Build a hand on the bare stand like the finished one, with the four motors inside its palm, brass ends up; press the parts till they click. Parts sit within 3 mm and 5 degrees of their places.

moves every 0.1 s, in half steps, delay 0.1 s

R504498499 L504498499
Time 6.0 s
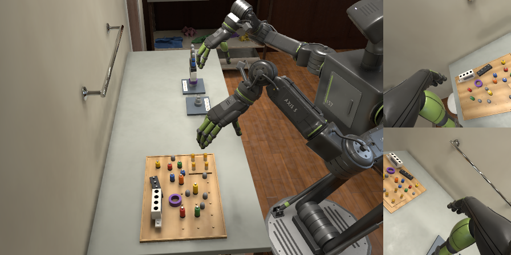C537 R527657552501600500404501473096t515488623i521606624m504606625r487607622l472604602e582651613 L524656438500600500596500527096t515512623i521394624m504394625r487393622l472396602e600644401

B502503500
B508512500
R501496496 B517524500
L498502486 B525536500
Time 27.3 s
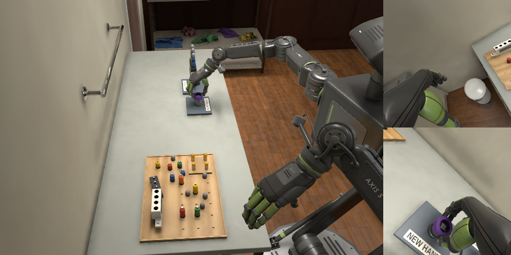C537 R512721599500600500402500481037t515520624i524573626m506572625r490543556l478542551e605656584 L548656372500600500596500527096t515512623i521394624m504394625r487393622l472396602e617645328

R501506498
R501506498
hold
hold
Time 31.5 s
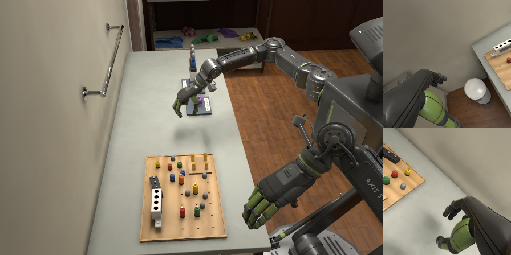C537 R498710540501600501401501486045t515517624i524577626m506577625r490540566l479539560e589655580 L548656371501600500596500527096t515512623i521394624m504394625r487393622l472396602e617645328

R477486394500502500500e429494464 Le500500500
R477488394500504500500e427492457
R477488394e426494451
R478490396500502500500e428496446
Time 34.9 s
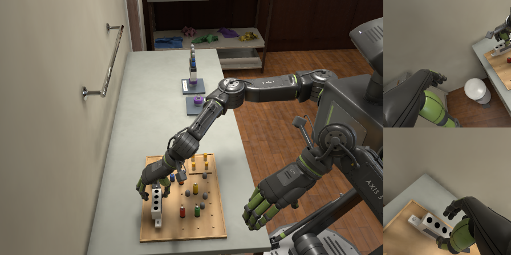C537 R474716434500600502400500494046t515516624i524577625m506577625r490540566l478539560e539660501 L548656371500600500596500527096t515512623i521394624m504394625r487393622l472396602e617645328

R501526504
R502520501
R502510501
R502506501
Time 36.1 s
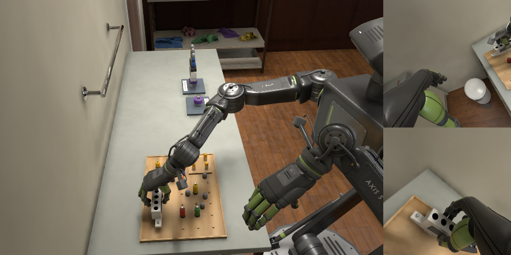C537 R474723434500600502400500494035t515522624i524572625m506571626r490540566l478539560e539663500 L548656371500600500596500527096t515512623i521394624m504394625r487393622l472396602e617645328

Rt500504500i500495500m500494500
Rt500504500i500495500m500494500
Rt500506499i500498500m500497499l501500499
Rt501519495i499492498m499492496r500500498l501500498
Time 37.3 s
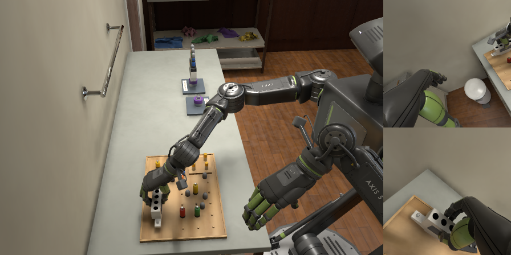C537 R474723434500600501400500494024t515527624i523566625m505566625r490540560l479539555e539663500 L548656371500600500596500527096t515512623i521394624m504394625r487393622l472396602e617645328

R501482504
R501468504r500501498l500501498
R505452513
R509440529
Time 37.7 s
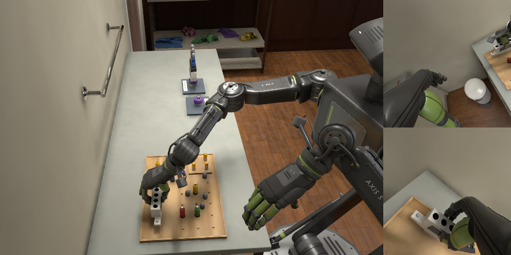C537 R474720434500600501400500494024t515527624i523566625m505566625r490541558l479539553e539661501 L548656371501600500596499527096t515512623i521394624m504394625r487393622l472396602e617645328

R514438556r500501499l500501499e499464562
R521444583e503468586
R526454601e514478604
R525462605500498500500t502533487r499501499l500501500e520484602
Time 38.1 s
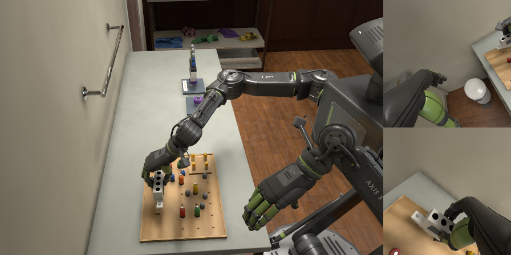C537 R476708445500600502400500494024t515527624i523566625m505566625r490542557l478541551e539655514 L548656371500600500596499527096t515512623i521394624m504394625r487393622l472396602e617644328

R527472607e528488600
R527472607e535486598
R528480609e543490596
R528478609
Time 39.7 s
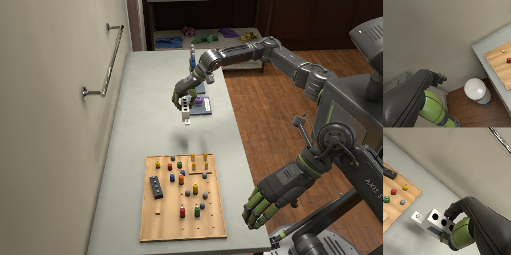C537 R498695540500600502400500492024t514527624i523566625m505566625r489542556l478542551e591654580 L548656371501600500596500527096t515512623i521394624m504394625r487393622l472396602e617645328

R529498606
R529498606e553508513
R527502607e546512511 Le496504501
R527504607
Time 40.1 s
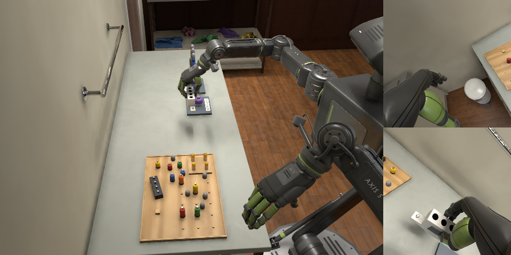C537 R503696561500600501400500492024t514527624i523566625m505566625r489542556l478542551e600655583 L548656371500600500596500527096t515512623i521394624m504394625r487393622l472396602e617645328

R527504607
R529510604
R527514598
R525522589502498500500
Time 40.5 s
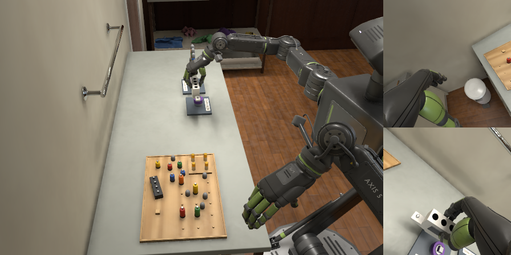C537 R509698584500600501400500492024t514527624i523566625m505566625r489542556l478542551e608656585 L548656372501600500596500527096t515512623i521394624m504394625r487393622l472396602e616645328

R516530562
R508532531
R504520509
hold
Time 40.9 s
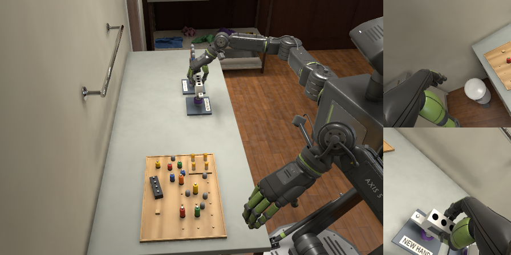C537 R512704598500600502400500491024t514527624i523566625m505566625r489542556l478542551e609657585 L548656372500600500596500527096t515512623i521394624m504394625r487393622l472396602e616645328

hold
R501496498
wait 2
R501496496
R500496494
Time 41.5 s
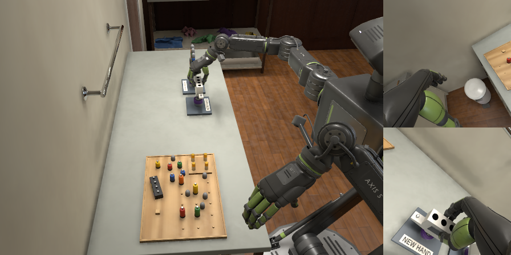C537 R512705599500600502400500491024t514527624i523566625m505566625r489542556l478542551e609657585 L548656372500600500596500527096t515512623i521394624m504394625r487393622l472396602e616645328

hold
hold
hold
R500500498496502501500
R498504499494504500500
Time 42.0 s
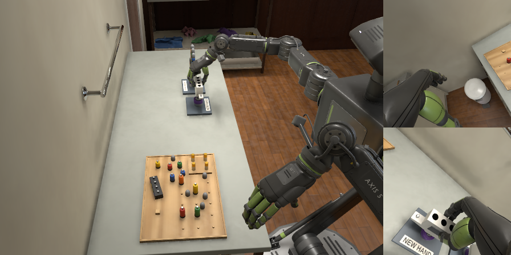C537 R512705598500600502400500491024t514527624i523566625m505566625r489542556l478542551e609657585 L548656372500600500596500527096t515512623i521394624m504394625r487393622l472396602e616645328

R500506498
R500506498
R501506498
R501506498
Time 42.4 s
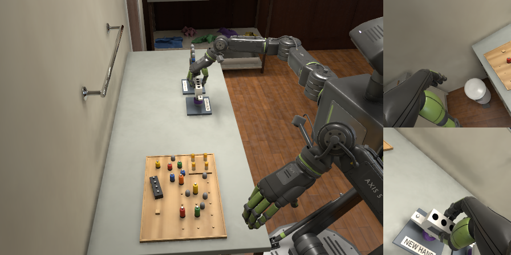C537 R512707598500600499400500493024t514527624i523566625m505566625r489542556l478542551e609657585 L548656372500600500596500527096t515512623i521394624m504394625r487393622l472396602e616645328

R501506498
R502506500
R502506500
R501506498
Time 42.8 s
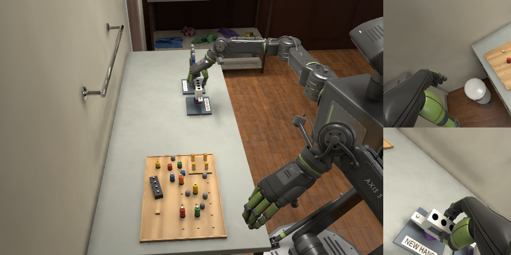C537 R512709598500600499400500492024t514527624i523566625m505566625r489542556l478542551e608657585 L548656372500600500596500527096t515512623i521394624m504394625r487393622l472396602e616645328

hold
R501498498
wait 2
R500502500498500500500
R500508500496500501500
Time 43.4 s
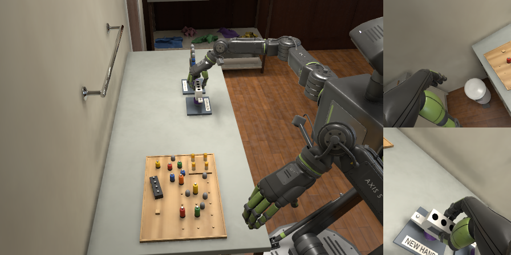C537 R512710598500600499400500492024t514527624i523566625m505566625r489542556l478542551e608657585 L548656372500600500596500527096t515512623i521394624m504394625r487393622l472396602e616645328

R502510500
R502512500
R502514500
hold
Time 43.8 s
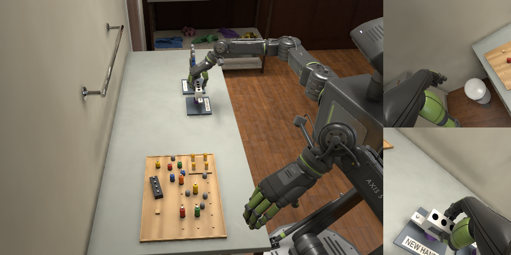C537 R512711598499600497400499493024t514527624i523566625m505566625r489542556l478542551e608657585 L548656371500600500596500527096t515512623i521394624m504394625r487393622l472396602e616645328

hold
R502520501
R503524503
R503524503t505533487i499483494r500501500
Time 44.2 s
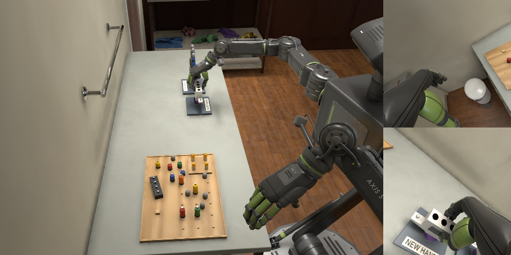C537 R512712598499600497400499493024t514527624i523566625m505565625r489542556l478542551e608657585 L549656371500600500596500527096t515512623i521394624m504394625r487393622l472396602e616645328

R502524501
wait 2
R502526501
R505532503
R505536503
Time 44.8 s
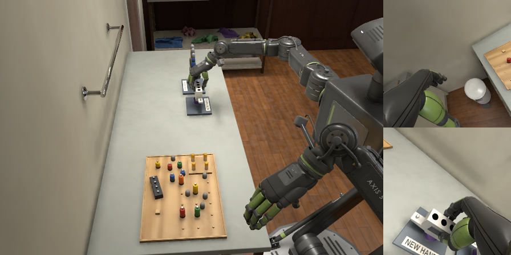C537 R512712598498600497400498493024t515526624i524565625m505565624r490543556l478542551e608657585 L549656371500600500596500527096t515512623i521394624m504394625r487393622l472396602e616645328

R505538505
hold
hold
R505528503e500510498
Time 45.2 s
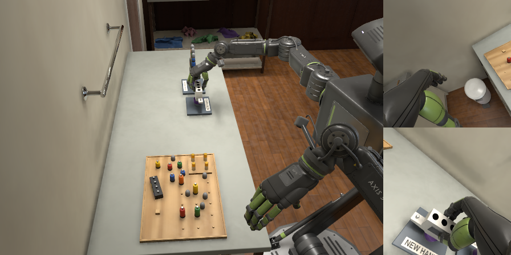C537 R512712598497600497400497493024t515526624i524564624m505564624r490543556l478542551e608657584 L549656371500600500596500527096t515512623i521394624m504394625r487393622l472396602e616645328

R504518501
R504512499
R503506497
R503506497
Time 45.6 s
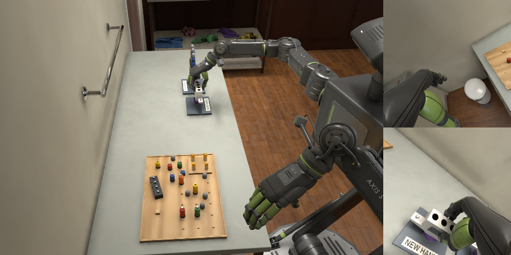C537 R511712598499600497400498493024t515525624i524564624m505564624r490543556l478542551e608658585 L548656371500600500596500527096t515512623i521394624m504394625r487393622l472396602e616645328

hold
hold
R503498497
R503492497
R503490497
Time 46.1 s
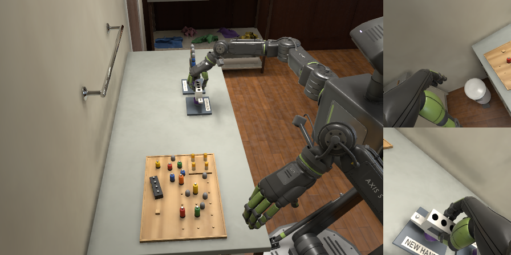C537 R512712598499600498400499493024t515526624i524565625m505564624r490543556l478542551e608658585 L548656371500600500596500527096t515512623i521394624m504394625r487393622l472396602e616645328

hold
hold
R503492495t503527491i498488496m500488495
Rt501509498i499496499m500496499
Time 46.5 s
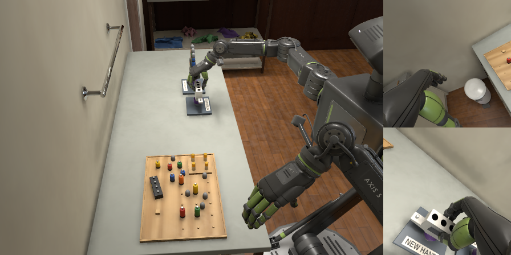C537 R512712598500600498400500493024t515526624i524565625m505565625r490543556l478542551e608658585 L548656372501600500596500527096t515512623i521394624m504394625r487393622l472396602e617645328

Rt500499500i500501500m500501500
Rt500497500i500503500m500503500
Rt500495500i501505500m500505500
Rt501490500i500511500m500511500r500498503l501498502
Rt501493500i500509500m501509500r500499503l500499503
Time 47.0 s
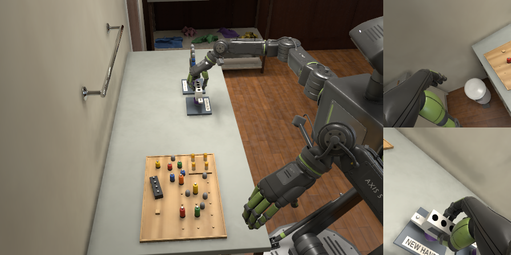C537 R512711598500600498400500493030t514523625i524568625m505568625r490543556l478542551e608658585 L548656371500600500596500527096t515512623i521394624m504394625r487393622l472396602e617645328

Rt500497500i500505500m501505500r500498506l501498506
Rr500500504
Rt500501500l500500503
Rr500500502l500500502
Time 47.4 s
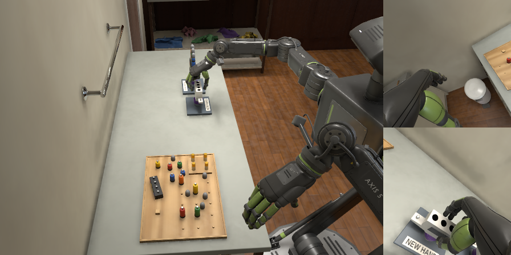C537 R512711598500600497400500493045t515516625i524576625m506576625r490541562l478539557e608658585 L548656372501600500596500527096t515512623i521394624m504394625r487393622l472396602e616645328

Rr500500502
Rr500500502
Rr500500502l501500501
Rl501500501
R502496500r500499501
R501482498r500499501
R500466492
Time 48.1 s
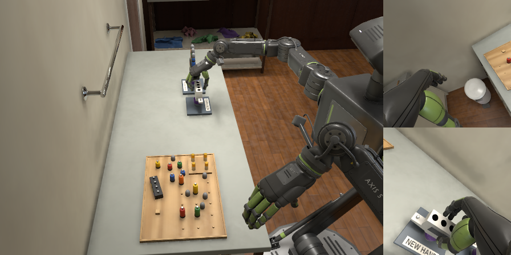C537 R512711598500600498400500492044t515517625i524576625m506576625r490541565l479539559e608658585 L548656372500600500596500527096t515512623i521394624m504394625r487393622l472396602e616645328

R497456466500496500500
R496454437500490500500t500506500i500495500m500495500
R494460411502486500500
R492468395502484500500
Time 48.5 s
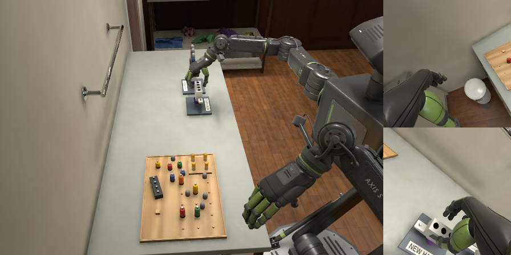C537 R511702589500600498401500488040t515519625i524574625m506574625r490540566l479539559e609657585 L548656372500600500596500527096t515512623i521394624m504394625r487393622l472396602e616645328

R492476387500484500500t500505500i500496500m500495500
R492482387500484500500t500503499i500499500m500499500
R492488387500482500500t501513497i499494499m500494498r500500498l500500499
R491490385500482500500t500506499i499498500m500498500r501500500l500499500
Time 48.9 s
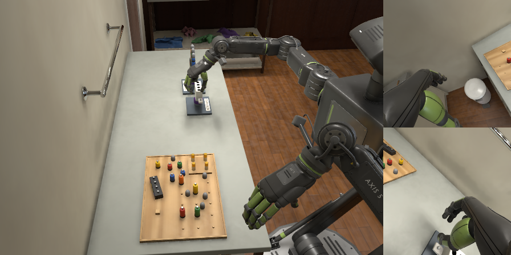C537 R509698565500600499403500476029t515525624i524570625m506569625r490540566l479539559e605656584 L548656371501600500596500527096t515512623i521394624m504394625r487393622l472396602e616645328

R491494385502484500500t501516496i499492499m500492498r500500498l500500498
R491496385502484500500t500500501i500499500m500499500r500500501l500500501
R492502387500482500500t499493502i501501501m500502501
R494506386500482500500
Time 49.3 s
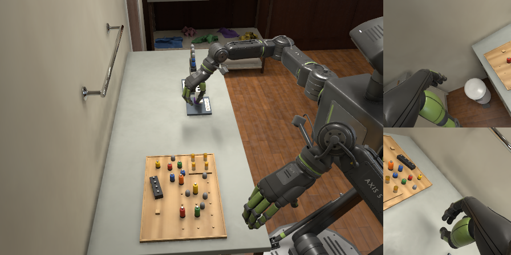C537 R507697541501600500407501464013t516536622i523564624m506564624r490540565l478539559e596655582 L548656371501600500596500527096t515512623i521394624m504394625r487393622l472396602e616645328

R494510386500484502500
R492514388500484502500t500497500i500501500
R493522390500484500500e432494470 Le502500500
R493532392500484500500
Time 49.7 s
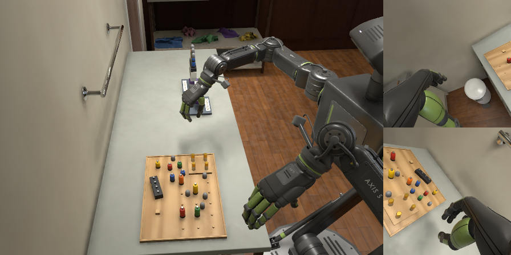C537 R506700519500600501411501454026t515526625i524567626m506568625r490540566l478539560e586654578 L548656371500600500596500527096t515512623i521394624m504394625r487393622l472396602e616645328

R493546407500486502500
R497560422500488500500
R499558455
R499548482500498502500
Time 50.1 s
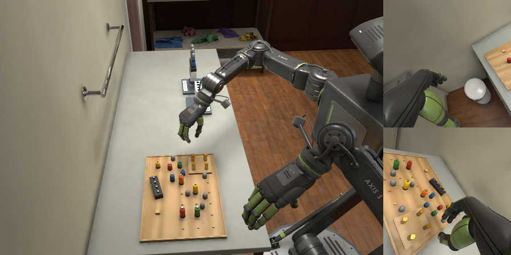C537 R504710499501600501417501445027t515526624i524568626m506568625r490540566l478539560e572655571 L548656371501600500596499527096t515512623i521394624m504394625r487393622l472396602e616645328

R501526498
hold
hold
R502498500
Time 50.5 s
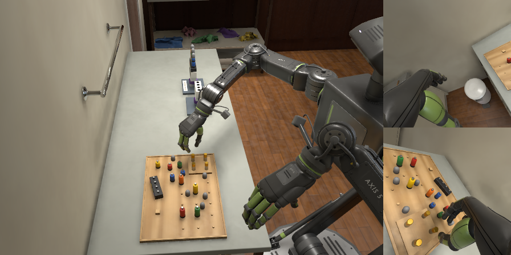C537 R504717497500600501417501444027t515526624i524568626m506568625r490540566l478539560e570657569 L548656371500600500596500527096t515512623i521394624m504394625r487393622l472396602e616645328

R502500500
R504512499
R506524499498500500500
R506530499
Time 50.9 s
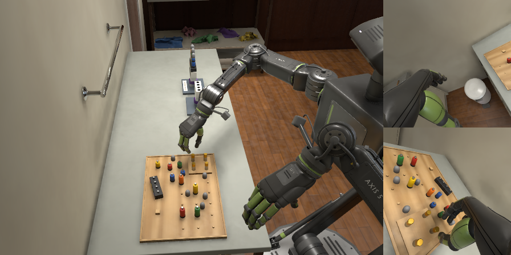C537 R504719497500600501417501444027t515526624i524568626m506568625r490540566l478539560e570657569 L548656371500600500596500527096t515512623i521394624m504394625r487393622l472396602e616645328

R502530501
R502526500
R502520500
R502512500
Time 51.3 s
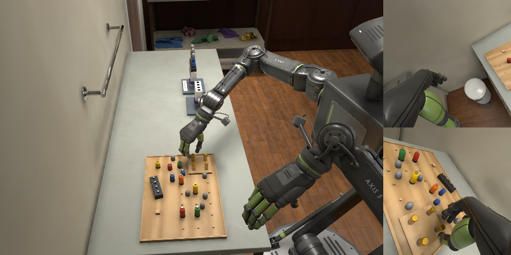C537 R504725497500600500417500444027t515526624i524568626m506568625r490540566l478539560e570659569 L548656371501600500596500527096t515512623i521394624m504394625r487393622l472396602e616645328

R502506500
hold
hold
Rt500505500i500494500m500495500
hold
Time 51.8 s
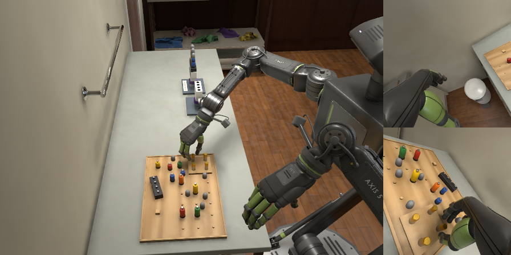C537 R504727497500600500417500444027t515526624i524568626m506568625r490540566l478539560e570659569 L548656371501600500596500527096t515512623i521394624m504394625r487393622l472396602e616645328

Rt500505500i500494500m500495500
Rt500504500i500494500m500495500
Rt500504500i500494500m500495500
Rt500504500i500494500m500495500
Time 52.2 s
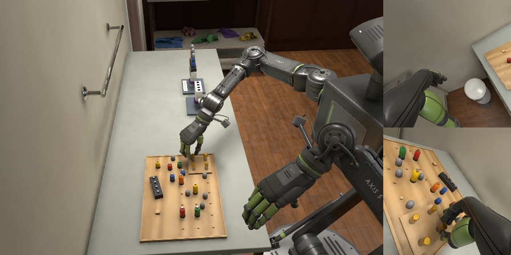C537 R504727497500600500417500444015t515531624i524561626m506562625r490540566l478539560e570659569 L548656371501600500596500527096t515512623i521394624m504394625r487393622l472396602e616645328

Rt500504500i500494500m500495500
Rt500499500i500494500m500495500
Rt500501500i499498500m500499500
Rt501507498i499497498m500498498l501500499
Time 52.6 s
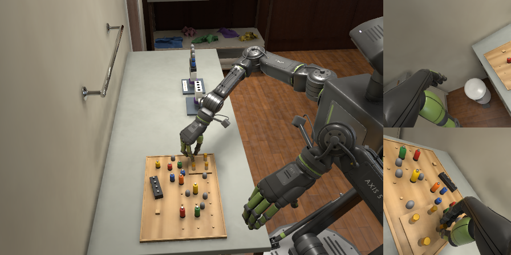C537 R504727497500600500417500444008t515533625i524555626m506556626r490540566l478539560e570659569 L548656371501600500596500527096t515512623i521394624m504394625r487393622l472396602e616645328

Rt501514496i499496498m500497498r500500497l501500497
Rt502516495i499494497m499495497
Rt501513495i498493497r500500497
R502498500t501513496i498492497m499493497r500500497l501500497
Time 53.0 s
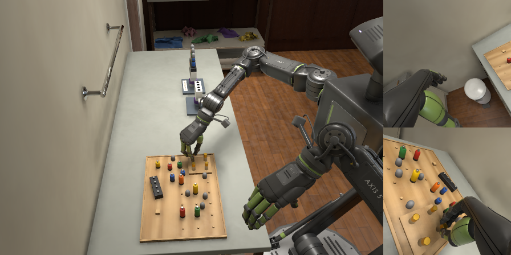C537 R504727497500600501417500444005t515535624i524555626m506557625r490540564l479539557e570659569 L548656371501600500596499527096t515512623i521394624m504394625r487393622l472396602e616645328

hold
Rr500500497
Rr500500497l500500498
hold
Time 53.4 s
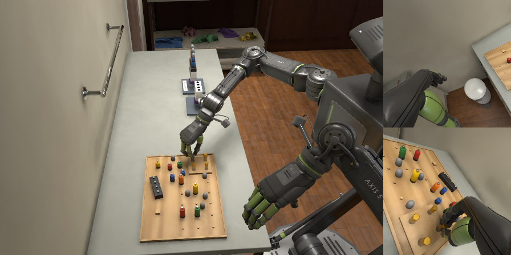C537 R504727497500600500417500444004t515536624i524554625m506556625r490540560l479539555e570659569 L548656371500600500596500527096t515512623i521394624m504394625r487393622l472396602e616645328

hold
R502498501r500501498l500501498
hold
hold
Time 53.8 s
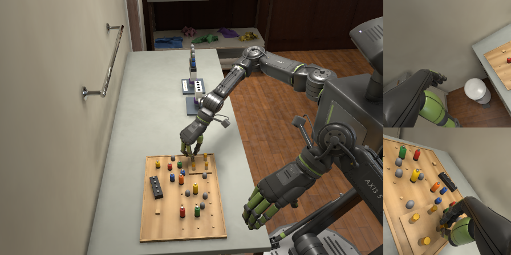C537 R504727497500600500417500444004t515536624i524554625m506556625r490540558l479540552e570659569 L548656371501600500596500527096t515512623i521394624m504394625r487393622l472396602e616645328

Rr499501499l500501499
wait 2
R502484501r500502499l500501500
R503468503
R503454520
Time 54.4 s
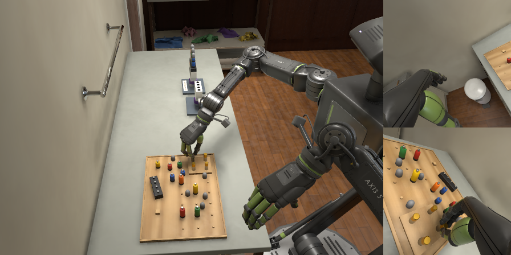C537 R505726497500600500417500444004t515536624i525554625m506556625r490542556l478541551e570659569 L548656371501600500596499527096t515512623i521394624m504394625r487393622l472396602e616645328

R506446540
R508440564
R511442582
R511446592
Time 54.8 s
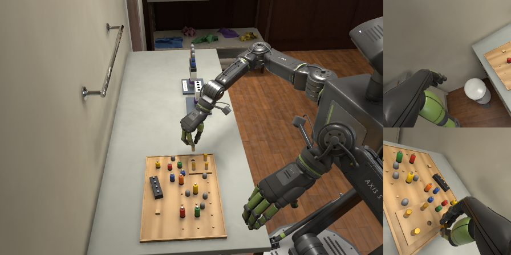C537 R505716505500600501417500444004t515536624i525554625m506556625r490543556l478542551e577656574 L548656371501600500596499527096t515512623i521394624m504394625r487393622l472396602e616645328

R512452596
R512454596
R511456598502500500500
R513460598
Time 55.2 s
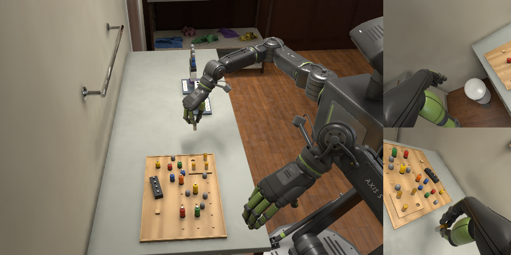C537 R507705525500600500417500444004t515536624i525554625m506556625r490543556l478542551e590655580 L548656371500600500596500527096t515512623i521394624m504394625r487393622l472396602e616645328

R513462600e542504512
R511464600e535506510
R511466600e528508505 Le502494500
R511468600
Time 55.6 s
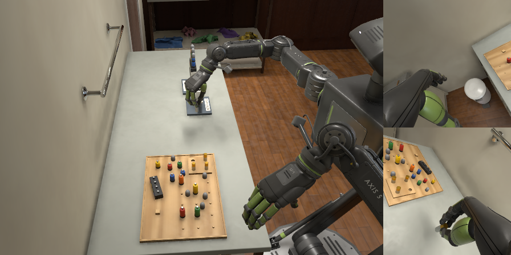C537 R509697547500600501417500444004t515536624i524554625m506556625r490543556l478542551e600655583 L548656371501600500596499527096t515512623i521394624m504394625r487393622l472396602e616645328

R512472602
R514478604
R514480602
R511490598
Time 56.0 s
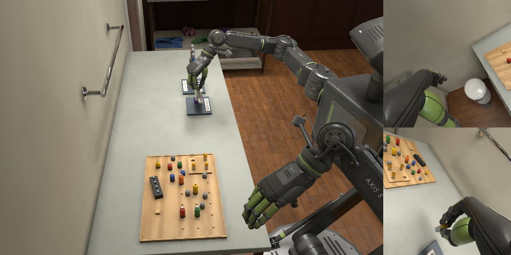C537 R511692570500600500417500444004t515536624i524554625m506556625r490543556l478542551e603656584 L548656372500600500596500527096t515512623i521394624m504394625r487393622l472396602e617644328

R510502588
R507520558
R505530528
R502520508
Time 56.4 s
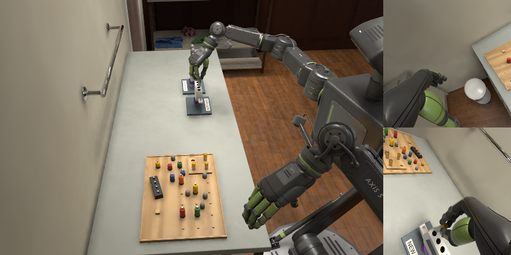C537 R513693588500600500417500444004t515536624i524554625m506556625r490543556l478542551e602655584 L548656372500600500596500527096t515512623i521394624m504394625r487393622l472396602e617644328

R502504500502500500500
hold
hold
hold
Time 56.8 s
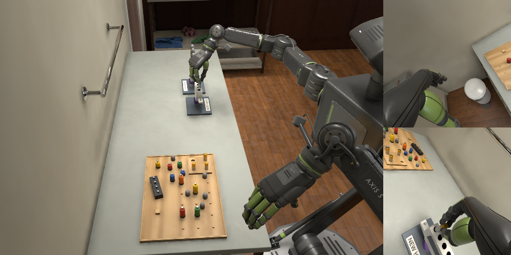C537 R513696589500600501417501444004t515536624i524554625m506556625r490543556l478542551e602655584 L548656371500600500596500527096t515512623i521394624m504394625r487393622l472396602e617645328

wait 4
R499502496500500502500
R497508497
R498510499
R500508500498500500500
